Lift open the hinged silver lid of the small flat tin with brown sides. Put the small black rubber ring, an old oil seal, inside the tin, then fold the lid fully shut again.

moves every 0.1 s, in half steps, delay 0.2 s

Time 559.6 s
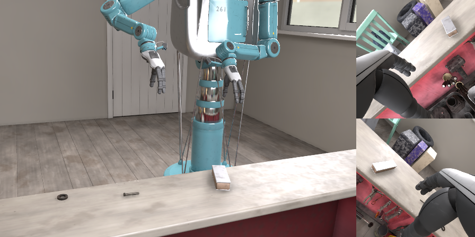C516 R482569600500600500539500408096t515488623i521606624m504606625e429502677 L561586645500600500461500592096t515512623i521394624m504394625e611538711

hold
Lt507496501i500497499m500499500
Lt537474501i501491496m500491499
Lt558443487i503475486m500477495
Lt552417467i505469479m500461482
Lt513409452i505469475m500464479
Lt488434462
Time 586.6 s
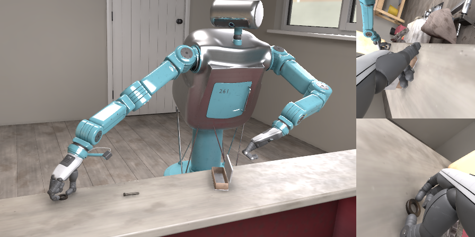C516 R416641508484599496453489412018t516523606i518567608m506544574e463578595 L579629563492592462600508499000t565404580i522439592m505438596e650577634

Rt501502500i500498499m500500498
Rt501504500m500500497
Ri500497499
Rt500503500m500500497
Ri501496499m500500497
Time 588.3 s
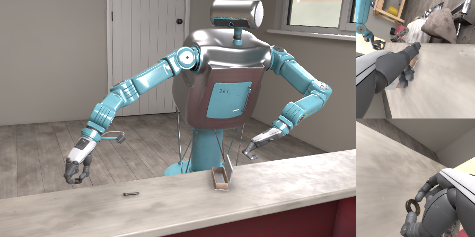C516 R429627513485599496457490410014t517526606i518565608m506545565e450578608 L579629563492592462600508499000t565404580i522439592m505438596e650577634

R608498539503482493500
R608500542503484493500
R608502542505484492500
R607502541503482493500
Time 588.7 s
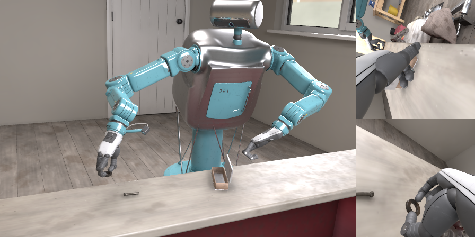C516 R451626521489599496468492406013t517526606i518565608m506545565e444575616 L579629563492592463600508499000t565404580i522439592m505438596e650577634

R607502538503482493500
R607502541503482493500
R607500541503482493500
R606500539503482493500
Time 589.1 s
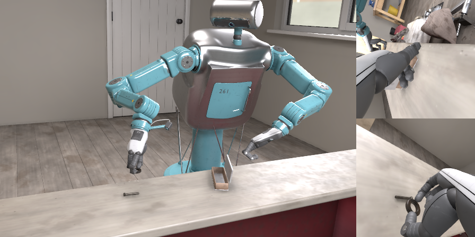C516 R473626529493600497479495402013t517526606i518565608m506545565e444578619 L579629563492592463600508499000t565404580i522439592m505438596e650577634

R607500538503482493500
R606502539503482493500e525526483
R607502541503482493500
R607502541503482493500
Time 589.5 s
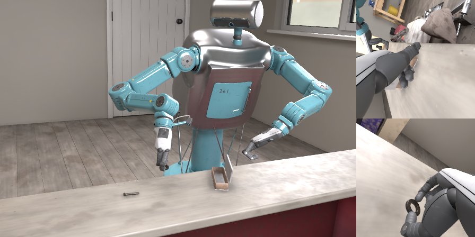C516 R495626538497600498491498400013t517526606i518565608m506545565e448583617 L579629563492592463600508499000t565404580i522439592m505438596e650577634

R607502538503484493500
R607506533502486496500
R605510527502488496500
R588514517
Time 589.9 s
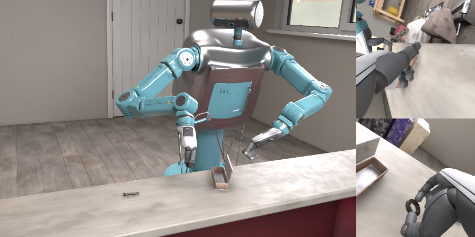C516 R517627546501600500503500400013t517526606i518565608m506545565e455591613 L579629563492592462600508499000t565404580i522439592m505438596e650577634

R562514506
R533510501
hold
R500500500
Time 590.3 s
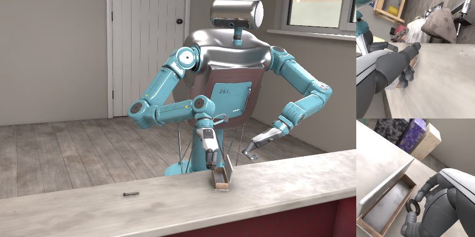C516 R534629549502600501507500400013t517526606i518565608m506545565e468599609 L579629563492592463600508499000t565404580i522439592m505438596e650577633

R500500500500498500500
hold
hold
R512502500500502500500
R523504500
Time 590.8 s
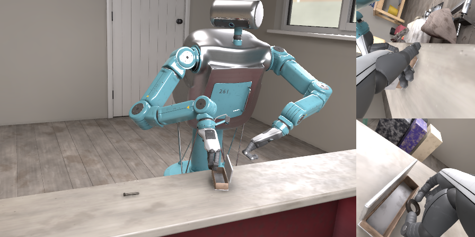C516 R534629549502600501508500400013t517526606i518565608m506545565e469600608 L579629563492592462600508499000t565404580i522439592m505438596e650577634

R531512500499504498500
R526518501
R517520501
R507520500
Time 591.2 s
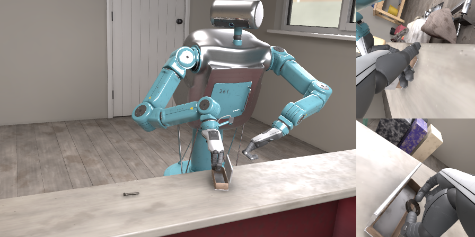C516 R538630549503600500506500400013t517526606i518565608m506545565e473602608 L579629563492592463600508499000t565404580i522439592m505438596e650577633

R501520502
R500522500
R500524500
R500526500
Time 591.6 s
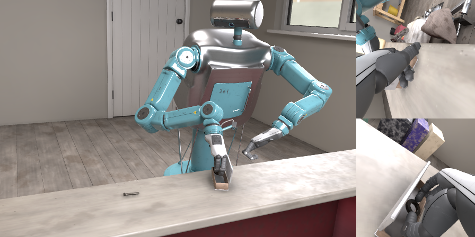C516 R540635549503600500506500400013t517526606i518565608m506545565e475604609 L578629563492592462600508499000t565404580i522439592m505438596e650577633

R500524500
R500518500
hold
hold
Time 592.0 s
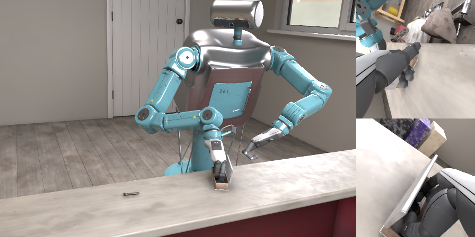C516 R540639549503600500506500400013t517526606i518565608m506545565e475605610 L579629563492592462600508499000t565404580i522439592m505438596e650577634

R498504501t499501499i500497500
R498502501t499500500i500499500e498494497
Rt500499500i500501500
R498500501t500498500i500502500 L499500498
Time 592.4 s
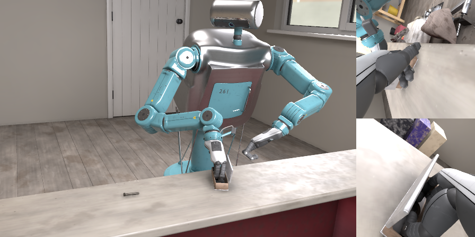C516 R540640549503600500506500400013t517527606i518564607m506545565e475605611 L579629563492592462600508499000t565404580i522439592m505438596e650578634

R500494500t500497500i500503500 L495500496498500501500
R500486500t500497500i500503500 L489500493497500502500
R500466500t499494500i499507500m500500501 L482500490495502503500
R497454502500502500500t500497500m500499505 L478500487492504502500
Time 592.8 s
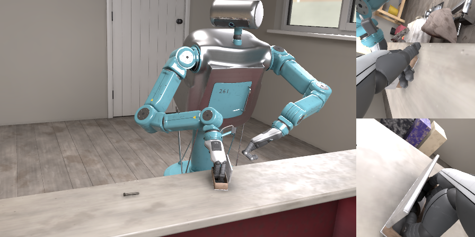C516 R540639549503600500506500400016t517524606i518567607m506545565e475604610 L578629563492592462600509499000t565404580i522439592m505438596e649577633

R481458507500508493500m500499507 L477500486490504503500
R464476515501512483500i499502500m500499507 L477500486491502505500
R451498520502508476500 L476500487493502504500
R451516520501504474500t499500500 L477500486493504504500
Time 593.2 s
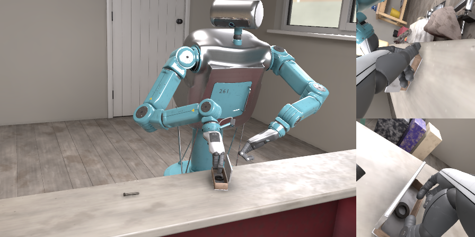C516 R538631550507600500502500400023t517521606i517573607m506544570e473603609 L573629560488590457599511496000t565404580i522439592m505438596e646579633

R470532516500500477500m500500501 L477500486493504504500
R492544510499500482500m500500501 L479502485493502504500
R505538504499500491500 L483502487492502502500
R507524500 L486500492494502501500
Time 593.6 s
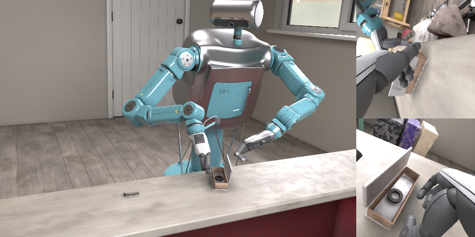C516 R531635554523597500500500400022t516521606i517573607m506543573e461600619 L569629557485587453599514493000t565404580i522439592m505438596e642581632

hold
R503504501 L497500499
hold
hold
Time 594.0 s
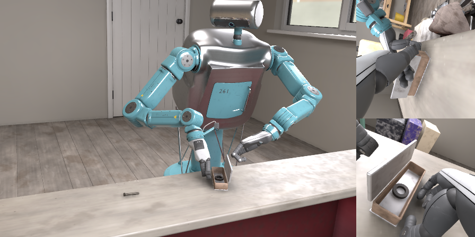C516 R532640554526597500500500400023t516521606i517573607m506543574e461602623 L566629555483585451599514492000t565404580i522439592m505438596e639582631

hold
L484498500499502503500
L468496501
L458496500
L458498500e476484484
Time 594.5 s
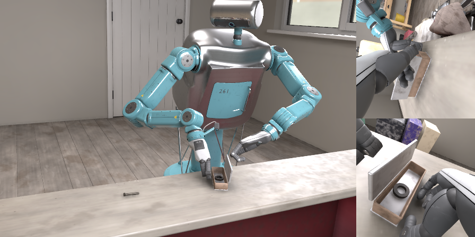C516 R532640554526597500500500400023t516521606i517573607m506543574e461602623 L564629555482585451598515491000t565404580i522439592m505438596e638582631

L458500500e475478482
L458500500e472484484
L458504500
R496498500 L458510500
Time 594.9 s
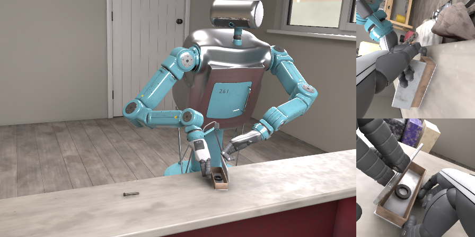C516 R532640554526597500500500400022t516521606i517573607m506543574e461602623 L555629555482585451598515491000t565404580i522439592m505438596e633579628

R478492499e477480500 L461514501
R456484501 L463516501
R435470505500500504500 L469520500
R424458509502500511500 L477522500
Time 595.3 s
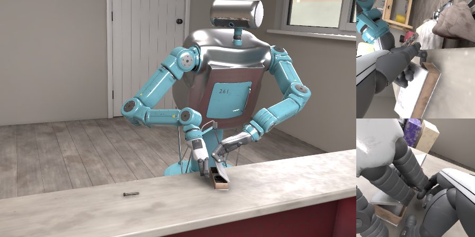C516 R529639554525597500500500400023t516521606i517573607m506543574e459601623 L547631555482585451598515491000t565404580i522439592m505438596e626579627

R421446513502500515500 L487524501
R429438518501500518500 L494526501
R448442518500500519500 L500526500
R464456515500500516500 L503530501
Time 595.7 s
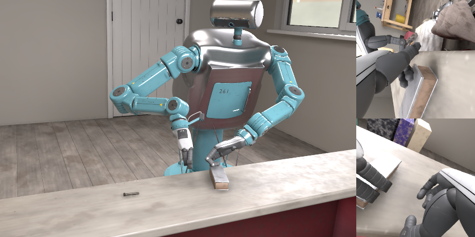C516 R514629556518598500500500400023t516521606i517573607m506543574e447588624 L543635555482585451598516491000t565404580i522440591m505438596e619582628

R481476507 L503528501
hold
R498500497501500502500 Li500499503
L504526500i500499504
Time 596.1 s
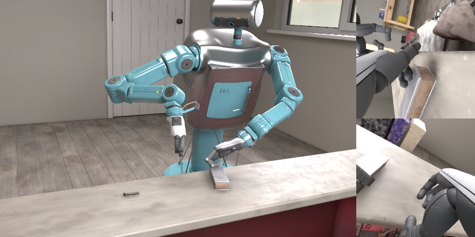C516 R507621559510600500500500400023t516521606i516573607m506543574e441578625 L542636555480585451598518491000t565404580i522440589m505438596e618583628

R499502498
Li500499505
hold
L504514500i501499505
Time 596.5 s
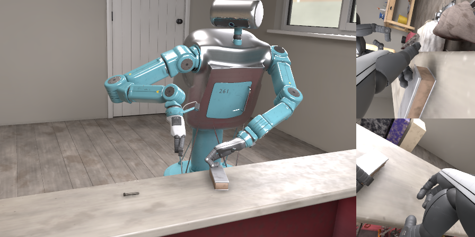C516 R507621559509600500500500400023t516521606i516573607m506543574e441578624 L542636555479585451598518491000t565404580i522440589m505438596e618583628

L506494499
L518470499i501499504
L537448499e555466487
L558440500499500498500i500500498e570462492
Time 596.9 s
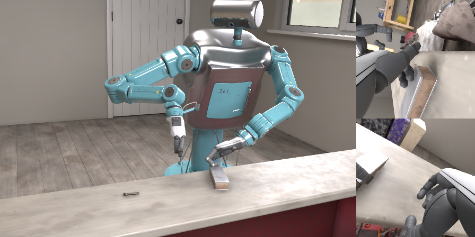C516 R507622559509600500500500400023t516521606i517573607m506543574e441578625 L543634555481585451598517491000t565404580i523439594m505438596e619582628

L572448499i499500497
L568460501
L556470499
L535482500
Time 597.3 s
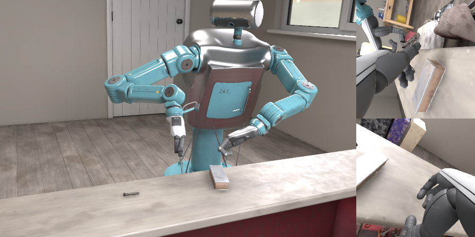C516 R507621559509600500500500400023t516521606i516573607m506543574e441578625 L555623555482585451598516491000t565404580i522439592m505438596e632576627

L516490500
hold
hold
hold
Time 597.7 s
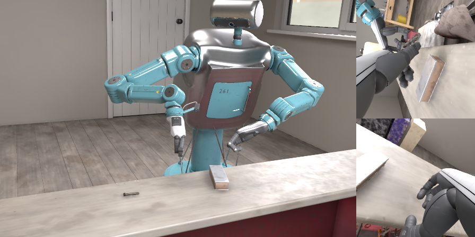C516 R507621559509600500500500400023t516521606i517573607m506543574e441578625 L561620555482585451598516491000t565404580i522439592m505438596e639575628

hold
hold
hold
hold
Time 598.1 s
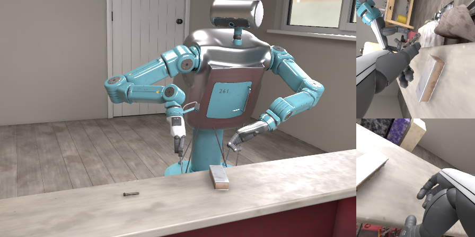C516 R507621559509600500500500400023t516521606i516573607m506543574e441578625 L561620555482585451598516491000t565404580i522439592m505438596e639575628

hold
hold
hold
hold
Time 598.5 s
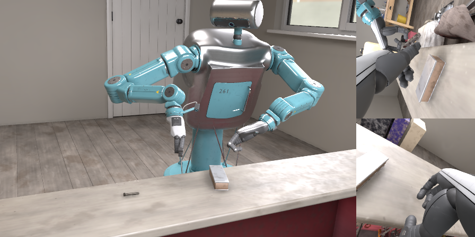C516 R507621559509600500500500400023t516521606i517573607m506543574e441578625 L561620555482585451598516491000t565404580i522439592m505438596e639575628

done
